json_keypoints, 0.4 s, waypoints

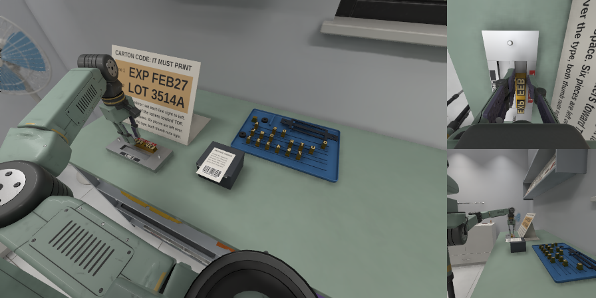R 567 511 876, 0 0 -100, 100 -10 0, 24. Base. Head 21 46. Camera 231 28 1318, 64 24 -73, 35 -94 0
{"arm": {"points": [567.8, 510.7, 995.7, 545.8, 512.9, 875.8, 589.2, 508.6, 875.6]}, "base": [0.0, 0.0, 0.000], "head": [0.360, 0.811]}

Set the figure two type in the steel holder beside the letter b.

{"arm": {"points": [577.5, 484.1, 1047.4, 555.6, 486.4, 927.5, 599.0, 482.1, 927.4]}, "base": [0.0, 0.1, 0.000]}
